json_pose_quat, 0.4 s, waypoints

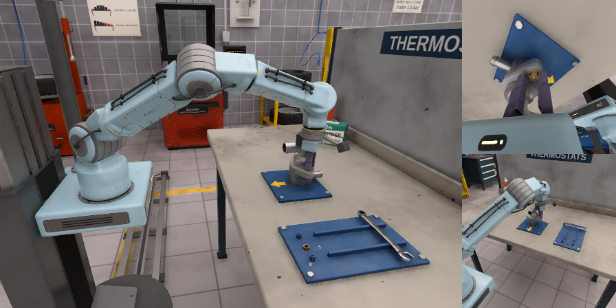R 674 -150 98, 0 1 -100, -70 -71 -1, 20. Base. Camera 312 -816 440, 17 90 -39, 98 -19 0
{"arm": {"position": [0.674, -0.150, 0.098], "rotation": [0.003, -0.925, 0.379, -0.001], "gripper": 0.020}, "base": [0.000, 0.000, 0.000]}

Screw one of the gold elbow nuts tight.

{"arm": {"position": [0.674, -0.149, 0.097], "rotation": [0.003, -0.938, 0.347, -0.001], "gripper": 0.000}}
